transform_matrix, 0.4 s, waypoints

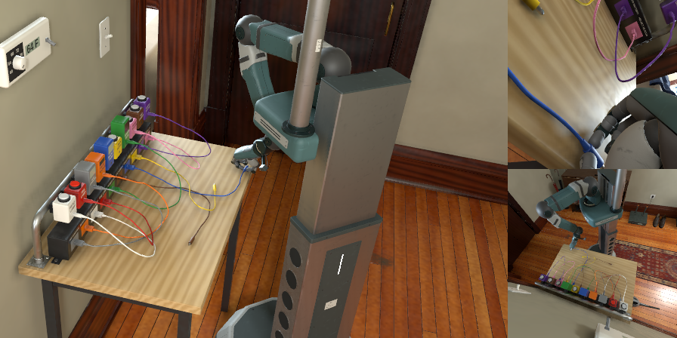R 363 60 -2, 20 -27 -94, 80 60 0, 2, tips 18 34 106, 19 57 107, 7 44 69. Base. Camera -1180 1057 1216, 69 -46 -55, -49 -86 11
matrix: -0.563 0.802 0.202 0.363 0.755 0.598 -0.270 0.060 -0.337 0.001 -0.942 -0.002; gripper: 0.002; thumb: 0.018 0.034 0.106; index: 0.019 0.057 0.107; middle: 0.007 0.044 0.069
base: 0.000 0.000 0.000

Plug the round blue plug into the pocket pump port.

matrix: -0.564 0.802 0.196 0.362 0.755 0.597 -0.272 0.060 -0.335 -0.005 -0.942 -0.003; gripper: 0.000; thumb: 0.018 0.037 0.105; index: 0.019 0.055 0.106
